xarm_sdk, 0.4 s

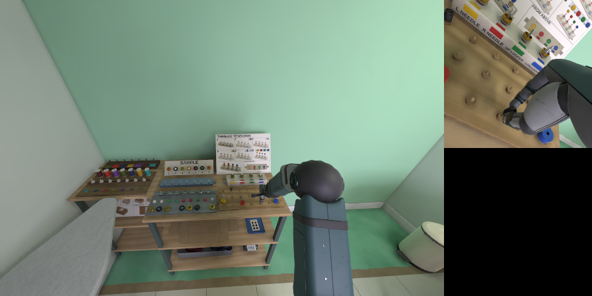R 633 -3 49, 0 0 -100, 100 -4 0, 2, tips 15 34 124, 16 57 125, 7 44 69. Camera 29 180 764, 85 7 -52, 8 -100 0
arm.set_servo_cartesian([632.9, -3.5, 48.5, -180.0, -0.1, 88.0])
arm.set_gripper_position(19)
arm.move_thumb(15.4, 33.6, 124.3)
arm.move_index(15.9, 57.4, 125.5)
arm.move_middle(6.5, 44.1, 68.9)

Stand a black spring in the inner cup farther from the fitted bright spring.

arm.set_servo_cartesian([684.2, 25.9, 81.2, -179.9, -0.2, 90.8])
arm.set_gripper_position(0)
arm.move_thumb(16.3, 42.2, 122.0)
arm.move_index(17.1, 49.7, 123.2)
arm.move_middle(6.5, 44.1, 65.1)
